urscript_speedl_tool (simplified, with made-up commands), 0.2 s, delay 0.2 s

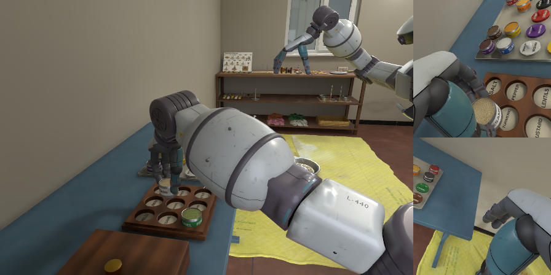R 397 148 1272, 0 100 0, -91 0 40, 119, tips 21 -14 152, 30 130 154, 6 130 155. L -111 362 633, 0 100 1, 55 1 -84, 44, tips 21 -26 153, 34 -90 155, 9 -91 154. Base. Camera 1265, -1 35 94, 100 2 0

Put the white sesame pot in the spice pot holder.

right: speedl(in_tool([0.000, 0.000, 0.000, 0.00, 0.00, 0.00]), a=5)
right: rq_move(0)
right: set_thumb([0.000, 0.000, 0.000])
right: set_index([0.000, 0.000, 0.000])
right: set_middle([0.000, 0.000, 0.000])
left: speedl(in_tool([-0.029, 0.041, 0.036, 0.00, 0.00, 0.00]), a=5)
left: rq_move(192)
left: set_thumb([0.000, 0.000, 0.000])
left: set_index([0.000, 0.000, 0.000])
left: set_middle([0.000, 0.000, 0.000])
set_base([0.000, 0.000, 0.00])
